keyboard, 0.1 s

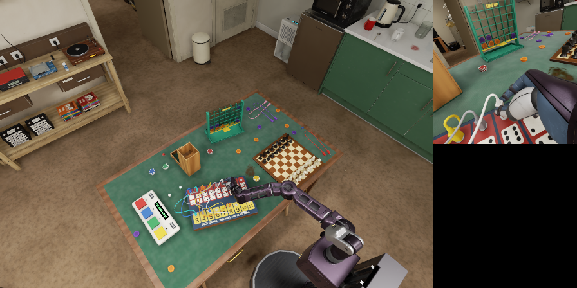R 47 1396 715, -72 62 31, 42 3 91, 2, tips 12 29 105, 14 49 107, 5 38 55, -8 35 49, -18 34 44. Base. Camera 1472, 0 81 59, 100 0 0

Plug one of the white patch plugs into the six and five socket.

> x2 thumb 0 3 -1 index 0 -2 -1
